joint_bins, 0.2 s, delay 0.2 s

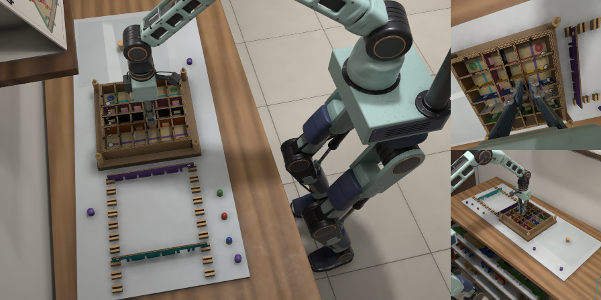R joints 14 52 6 80 -7 48 -2, 610 -101 87, 1 0 -100, 5 100 0, 16. Torso joints 382. Base. Camera 602 793 1231, -12 -54 -83, -97 22 0

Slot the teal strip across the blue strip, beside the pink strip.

112 126 128 129 129 129 144 37 128 128 128 128
